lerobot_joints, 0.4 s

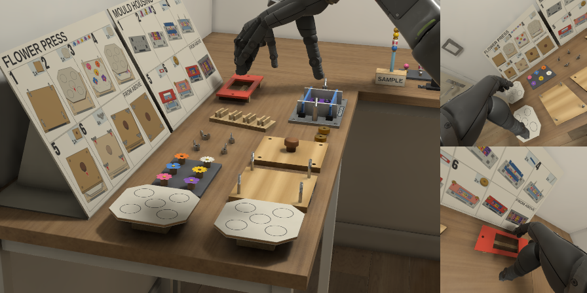R joints 125 45 -121 79 79 -58 57, 667 -336 903, 0 0 -100, 95 -31 0, 90, tips 15 -6 125, 24 99 126, 6 99 125, -10 41 66, -21 39 59. L joints 121 64 -75 107 83 -92 42, 499 307 1058, 0 0 -100, -100 0 0, 96, tips 15 12 123, 21 -106 124, 4 -106 125, -13 -107 122, -28 -104 102. Torso joints 175. Base. Camera 333 1354 1340, 23 -90 -37, -97 -25 3
{"right_j1.pos": 124.5, "right_j2.pos": 44.7, "right_j3.pos": -120.5, "right_j4.pos": 78.5, "right_j5.pos": 79.1, "right_j6.pos": -57.7, "right_j7.pos": 56.6, "right_grip.pos": 93, "right_thumb_x.pos": 14.6, "right_thumb_y.pos": -5.7, "right_thumb_z.pos": 124.6, "right_index_x.pos": 23.9, "right_index_y.pos": 98.7, "right_index_z.pos": 125.7, "right_middle_x.pos": 6.4, "right_middle_y.pos": 99.1, "right_middle_z.pos": 125.3, "right_ring_x.pos": -9.9, "right_ring_y.pos": 40.7, "right_ring_z.pos": 66.3, "right_little_x.pos": -21.1, "right_little_y.pos": 39.4, "right_little_z.pos": 59.4, "left_j1.pos": 120.6, "left_j2.pos": 64.2, "left_j3.pos": -75.4, "left_j4.pos": 107.5, "left_j5.pos": 83.1, "left_j6.pos": -91.9, "left_j7.pos": 42.2, "left_grip.pos": 100, "left_thumb_x.pos": 15.1, "left_thumb_y.pos": 12.0, "left_thumb_z.pos": 123.1, "left_index_x.pos": 21.1, "left_index_y.pos": -105.7, "left_index_z.pos": 124.2, "left_middle_x.pos": 4.0, "left_middle_y.pos": -106.2, "left_middle_z.pos": 125.3, "left_ring_x.pos": -12.5, "left_ring_y.pos": -106.9, "left_ring_z.pos": 121.5, "left_little_x.pos": -28.1, "left_little_y.pos": -104.4, "left_little_z.pos": 102.2, "t1.pos": 175.0, "forward.pos": 0.0, "left.pos": 0.0, "turn_left.pos": 0.0}

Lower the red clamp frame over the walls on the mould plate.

{"right_j1.pos": 114.0, "right_j2.pos": 42.8, "right_j3.pos": -114.6, "right_j4.pos": 60.6, "right_j5.pos": 93.9, "right_j6.pos": -46.4, "right_j7.pos": 21.0, "right_grip.pos": 93, "right_thumb_x.pos": 14.7, "right_thumb_y.pos": -5.6, "right_thumb_z.pos": 124.6, "right_index_x.pos": 23.9, "right_index_y.pos": 98.9, "right_index_z.pos": 125.6, "right_middle_x.pos": 6.3, "right_middle_y.pos": 98.8, "right_middle_z.pos": 125.2, "right_ring_x.pos": -9.9, "right_ring_y.pos": 40.9, "right_ring_z.pos": 65.5, "right_little_x.pos": -21.6, "right_little_y.pos": 39.4, "right_little_z.pos": 59.6, "left_j1.pos": 120.6, "left_j2.pos": 64.3, "left_j3.pos": -75.4, "left_j4.pos": 107.5, "left_j5.pos": 83.2, "left_j6.pos": -92.0, "left_j7.pos": 42.2, "left_grip.pos": 100, "left_thumb_x.pos": 15.1, "left_thumb_y.pos": 12.0, "left_thumb_z.pos": 123.1, "left_index_x.pos": 21.1, "left_index_y.pos": -105.7, "left_index_z.pos": 124.2, "left_middle_x.pos": 4.0, "left_middle_y.pos": -106.2, "left_middle_z.pos": 125.3, "left_ring_x.pos": -12.5, "left_ring_y.pos": -106.9, "left_ring_z.pos": 121.6, "left_little_x.pos": -28.1, "left_little_y.pos": -104.4, "left_little_z.pos": 102.2, "t1.pos": 174.9, "forward.pos": -0.1, "left.pos": 0.0, "turn_left.pos": 0.0}
